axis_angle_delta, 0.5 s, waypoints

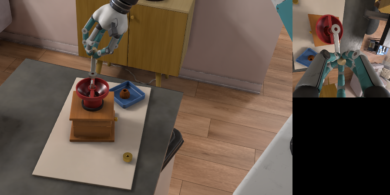R 734 -12 244, 27 38 -88, 95 -27 18, 18, tips 0 -16 146, 16 -6 145, 10 14 146, -10 14 146, -16 -5 145. Camera 68 660 868, 43 -63 -65, -78 -62 7

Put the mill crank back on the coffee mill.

position: 0.2 -0.1 -0.6; rotation: 0.51 -0.76 -0.40 0.3; gripper: 0.4; thumb: 0.0 0.8 -0.5; index: -1.1 0.4 -0.6; middle: -0.8 -1.1 -0.7; ring: 0.7 -1.0 -0.7; little: 1.1 0.4 -0.6
